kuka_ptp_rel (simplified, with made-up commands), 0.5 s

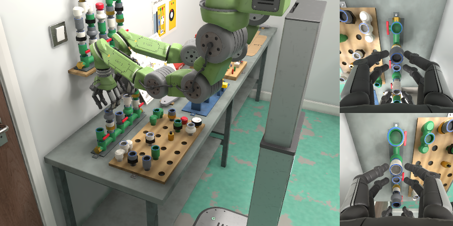R joints -14 21 44 38 134 129 -34, 603 -70 175, 0 0 -100, -100 -3 0, 33, tips 19 -23 147, 18 26 146, -18 25 146, -18 -26 146. L joints -12 20 42 43 48 -132 -121, 601 84 179, 1 0 -100, 100 -2 1, 31, tips 18 23 146, 18 -24 146, -18 -26 147, -18 24 147. Torso joints 779. Base. Camera -180 1073 904, 37 -76 -53, -90 -44 0

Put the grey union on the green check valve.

R: PTP_REL {A1 -10.52, A2 -7.01, A3 2.28, A4 6.18, A5 -1.99, A6 2.95, A7 9.06}
R: GRIP(31.8)
R: SET_index({index_x 0.0, index_y -1.3, index_z -0.5})
L: PTP_REL {A1 7.98, A2 -18.69, A3 17.32, A4 7.70, A5 9.49, A6 -12.83, A7 1.78}
L: GRIP(32.0)
